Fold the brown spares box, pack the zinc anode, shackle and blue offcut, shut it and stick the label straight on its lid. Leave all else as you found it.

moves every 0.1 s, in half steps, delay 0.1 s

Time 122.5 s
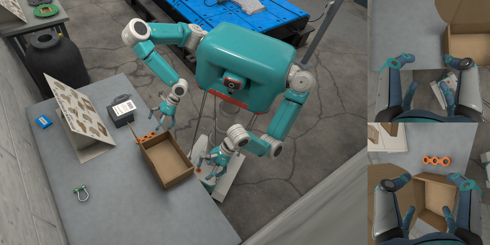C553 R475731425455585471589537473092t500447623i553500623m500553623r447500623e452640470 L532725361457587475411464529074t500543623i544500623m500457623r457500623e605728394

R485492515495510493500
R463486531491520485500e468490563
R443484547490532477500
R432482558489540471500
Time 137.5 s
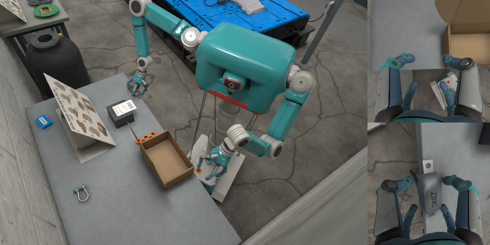C553 R429771515466592478407472525076t500455623i544500623m500545623r455500623e446654552 L532726361457587475411464529074t500543623i544500623m500457623r457500623e605728394

Rt500522495i468500491m500469491r531500491
Rt500527492i463500485m500461485r537500486
Rt500530487i460500478m500459478r538500480
Rt500522490i466500481m500469484r525500488
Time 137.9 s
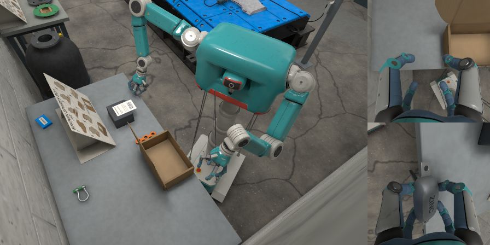C553 R429771515466592478407472525030t500477618i519500617m500520617r481500617e446654552 L532726361457587475411464529074t500543623i544500623m500457623r457500623e605728394

Rt500520491i477500488m500476488r525500486
Rt500515494i481499491m500481491
Rt500514494i480499489m500481489r523499486
Rt500507499m500481488r517499490
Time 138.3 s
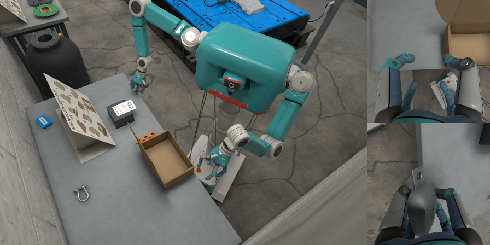C553 R429771515466592478407472525000t500493613i505500614m500506614r493500614e446654552 L532726361457587475411464529074t500543623i544500623m500457623r457500623e605728394

Rt500503502i486500492m500486492r513499494
Rt500505500i485500491m500485491r514499493
Rt500507498i484500490m500483489r516500491
Rt500508496i482500488m500481486r517500489
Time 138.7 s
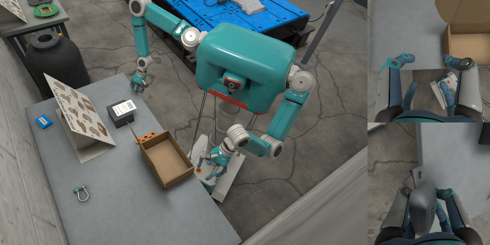C553 R429771515466592478407472525000t500494616i505500616m500506617r493500617e446654552 L532726361457587475411464529074t500543623i544500623m500457623r457500623e605728394

R500494500t500508496i481500487m500479484r518500488
R500488500t500509496m500478483
R500486500t500510494i479500484m500476480r519500486
R500484500t500513492i476500480m500473475r523500482
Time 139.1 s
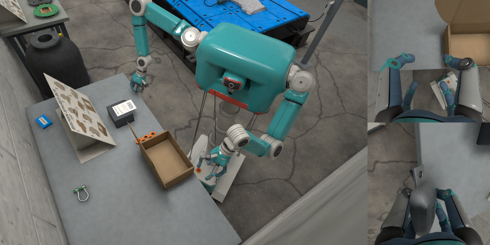C553 R429769515466592478407472525000t500494618i505500617m500506617r494500618e447653553 L532726361457587475411464529074t500543623i544500623m500457623r457500623e605728394

R500484500t500515489i473500475m500470470r526500478
R500482500t500516488i471500472m500469467r527500476
R502486500t500517488i470500471m500468466r527500476
Rm500468465
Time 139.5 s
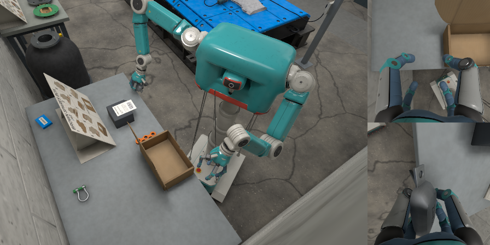C553 R429767514466592478407472525000t500495618i504500617m500506617r495500618e448652554 L532726361457587475411464529074t500543623i544500623m500457623r457500623e605728394

Ri470500470m500468464
Rm500467463
R500494500t500516489i469500469r527500477
R489488493m500467462
R473478483i469501468m500467461
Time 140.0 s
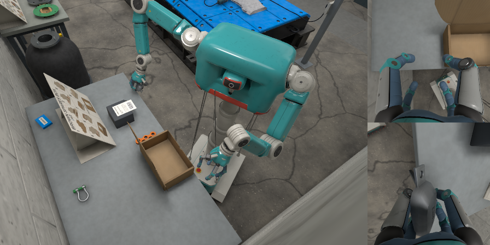C553 R428767514466592478407472525000t500495618i504500617m500506618r495500618e449651555 L532726361457587475411464529074t500543623i544500623m500457623r457500623e605728394

R466472479i469501467m500467460r527501477
R466472477m500466459r527501477
R479480486t500516489i468501466r527501477
R494488495i468501466m500466458r526501478
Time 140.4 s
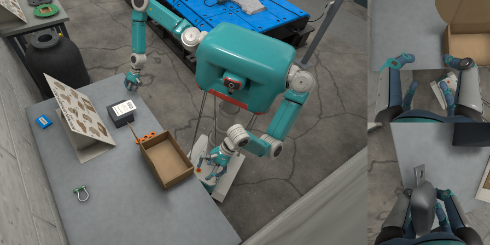C553 R421762509466592478407472525000t500495618i504500617m500505618r495500619e450650555 L532726361457587475411464529074t500543623i544500623m500457623r457500623e605728394

R500494500t500515490i468501466r526501478
Ri468501465m500466457r526501478
Ri468501465m500466456r526501479
Ri468501464r526501479
R504484500i468501464m500466455r526501479
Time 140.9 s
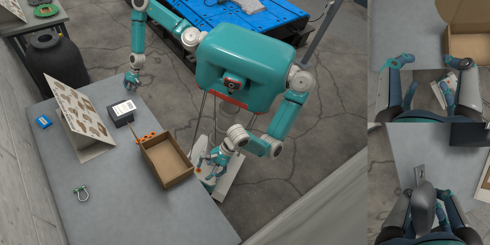C553 R421762509466592478407472525000t500495618i504500617m500505618r495500619e450650555 L532726361457587475411464529074t500543623i544500623m500457623r457500623e605728394

R509458493t500514491i468501464r526501480
R512434485i468501464m500466454r525501480
R514418477i467501463m500466453r525502480
R521418468i467501463r525502480
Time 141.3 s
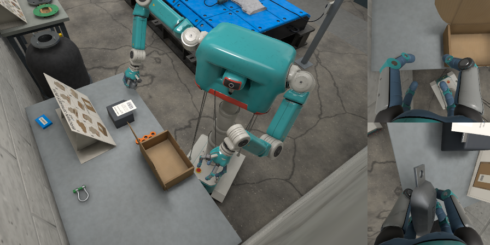C553 R423750506466592479407472525000t500495618i504500617m500505618r495500619e456644560 L532726361457587475411464529074t500543623i544500623m500457623r457500623e605728394

R529428453500498500500t500514492i467501462r525502480
R534442437i467501462r525502481
R538458423t500513492i467501462r525502481
R542472416i467501461m500465452r525502481
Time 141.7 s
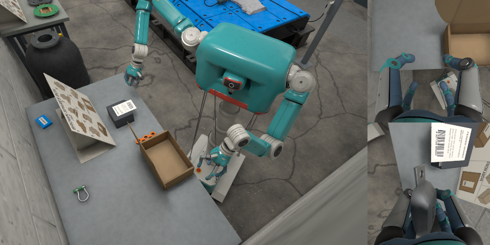C553 R429738495466592478407472524000t500495619i504500618m500506618r495500619e458642561 L532726361457587475411464529074t500543623i544500623m500457623r457500623e605728394

R543482414i467501460r525502481
R543484414i467501460r525502481
R545484414t500513493i467501460r524502481
R545484414i466501460r524502482
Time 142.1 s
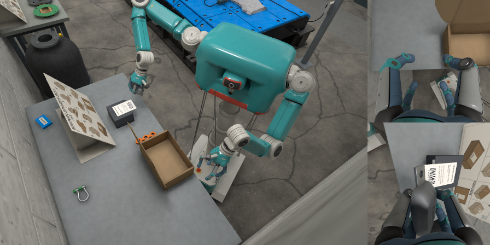C553 R438735476466592478407472525000t500495619i504500618m500505618r495500619e448648551 L532726361457587475411464529074t500543623i544500623m500457623r457500623e605728394

R543486414i466501459r524502482
R543488412i466501459r524502482
R543490412i466501457m500465451r525502481
R543492412500500502500i466501457r525502482
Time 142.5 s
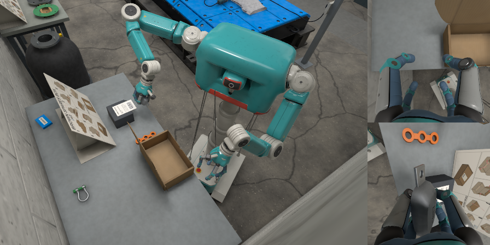C553 R447733456467592478407472525000t500495619i504500618m500505618r495500619e437657532 L532726361457587475411464529074t500543623i544500623m500457623r457500623e605728394

R541494412i466501457r524503482
R541496414i466501456r524503482
R541496414i466501456r524503482e506520394
R541498412i466501456r524503483
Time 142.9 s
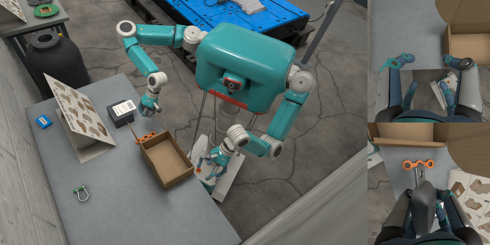C553 R456733436466591478407472525000t500495619i504500618m500505618r495500620e434665508 L532726361457587475411464529074t500543623i544500623m500457623r457500623e605728394

R539502411i466501456r524503483
R541504412i466502456r524503483
R539504413i466502455r524503482
R539504413i466502455r524503483e538518415
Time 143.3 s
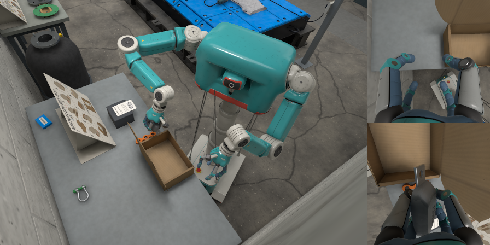C553 R465735413466592478407472525000t500495619i504500618m500505618r495500620e440672481 L532726361457587475411464529074t500543623i544500623m500457623r457500623e605728394

R541504412i466502454r524503482e544510416
R541502412i466502454r524503482
R539504413i466502454r524503483
R539504413i466502454r524503483
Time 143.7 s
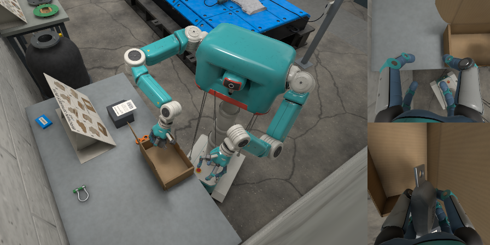C553 R473737395466592478407472525000t500495619i504500618m500505618r495500620e448674467 L532726361457587475411464529074t500543623i544500623m500457623r457500623e605728394

R536502419i466502453r524503482
R530500437i465502453r524503482
R515498469i465502453r524503483
Ri465502453r524503483
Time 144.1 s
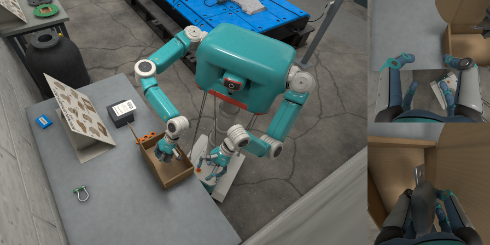C553 R480739380466592479407472525000t500495619i504500618m500505618r495500620e461677453 L532726361457587475411464529074t500543623i544500623m500457623r457500623e605728394

R500492504i465502452r524503482
Ri465502452r524503482
Ri465502451r524503482
R502496502i465502451r524503482
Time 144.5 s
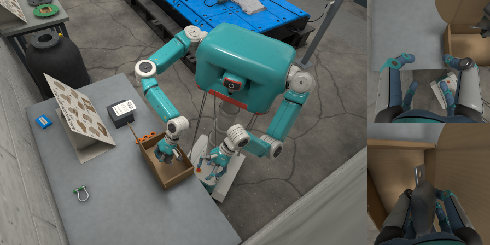C553 R480739379466591478407472525000t500495619i504500618m500506618r495500620e461678453 L532726361457587475411464529074t500543623i544500623m500457623r457500623e605728394

R496514498i465502451r524503482
R491538491i465502451r524503482e513522491
R489558489i465502451r524503482e517530490
R491566489i465502451r524503482e519534490
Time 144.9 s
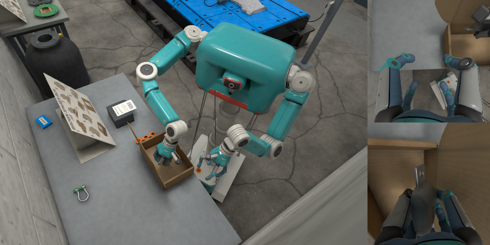C553 R478745378466592478407472525000t500495619i504500618m500506618r495500620e462680452 L532725361457587475411464529074t500543623i544500623m500457623r457500623e605728394

R494568495i465502451r524503482
R498560498i465502451r524503482
R500554502i465502451r524503482
R504548502i465502451r524503482
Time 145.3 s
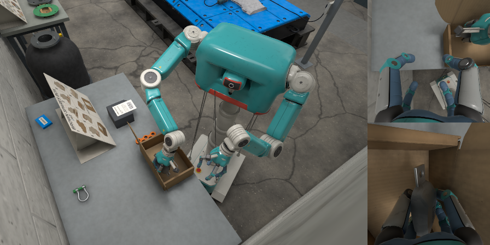C553 R476763376466592478407472525000t500495619i504500618m500506618r495500620e467690451 L532726361457587475411464529074t500543623i544500623m500457623r457500623e605728394

R504528502i465502451r524503482
R502508502i465502451r524503482
Ri465502451r524503482
Ri465502451r524503482
